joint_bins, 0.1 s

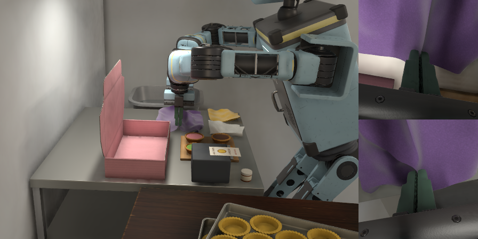R joints 110 42 -99 109 83 -81 -21, 466 -187 35, 1 -2 -100, 100 -2 1, 2. L joints 117 12 -106 94 92 -75 -11, 466 11 35, 0 2 -100, -100 2 0, 2. Torso joints 433. Base. Camera 460 1450 580, 0 -94 -35, -100 -1 3

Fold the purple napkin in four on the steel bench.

131 128 130 130 131 124 129 0 131 128 130 129 131 124 129 0 128 128 128 128
